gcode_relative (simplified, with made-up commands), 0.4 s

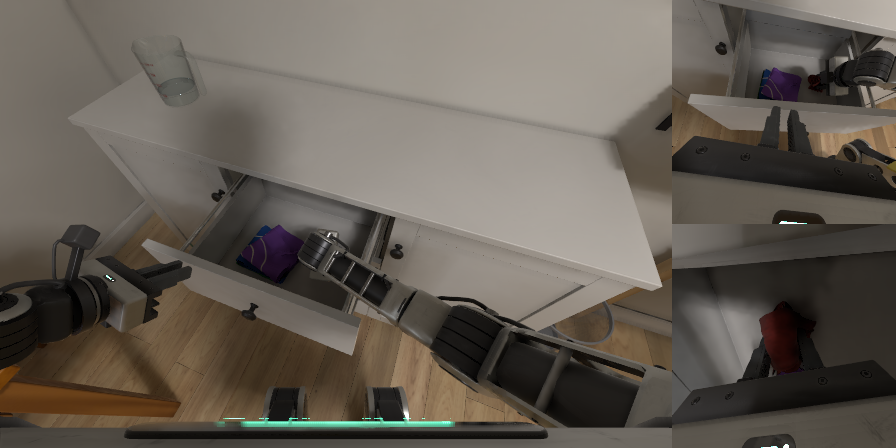R 466 17 611, 44 -8 -89, -88 15 -45, 35. L 320 265 827, 65 -36 -67, -49 -87 0, 12. Base. Head 0 54. Camera 113 0 1251, 58 0 -81, 0 -100 0

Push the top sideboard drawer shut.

T1 G91 G1 X-6.1 Y1.2 Z6.6 A0.0 B0.4 C0.1 S61.8
